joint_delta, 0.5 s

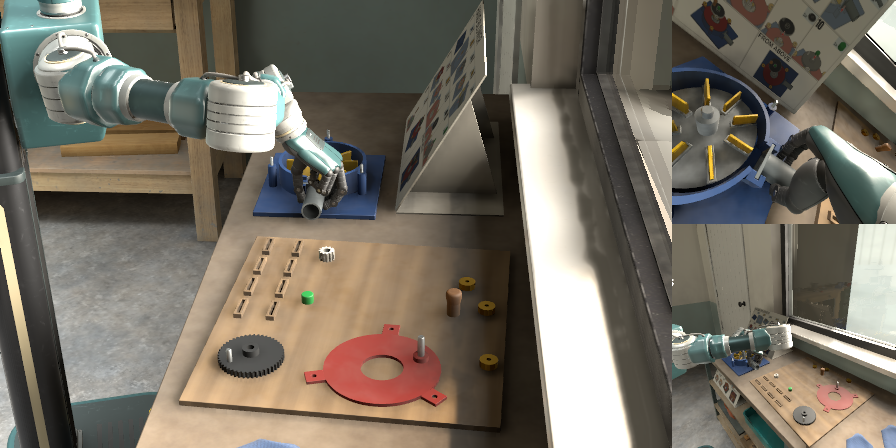R joints 98 50 -112 129 55 -80 105, 447 -120 34, -14 6 -99, 94 -31 -15, 29, tips 15 23 124, 24 67 125, 7 67 126, -10 43 56, -22 42 51. Torso joints 604. Base. Camera 152 -1812 906, 17 86 -47, 98 -21 -3

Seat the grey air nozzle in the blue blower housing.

R499501500500499501499506t500497500i500504500m500504500r500499500l501500501 B500500500
